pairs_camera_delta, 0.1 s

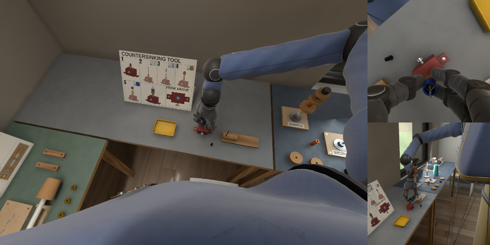R 109 7 925, 0 46 89, -63 -69 36, 9, tips 0 -18 176, 15 12 178, -15 15 178. Camera 915, 0 -46 -89

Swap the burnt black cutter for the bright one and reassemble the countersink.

position x=-1 y=+1 z=+0 rotation rx=+0.0 ry=+11.4 rz=+21.1 grip=-9 thumb thumb_x=+0 thumb_y=+8 thumb_z=-3 index index_x=+0 index_y=-4 index_z=-1 middle middle_x=+0 middle_y=-7 middle_z=-3
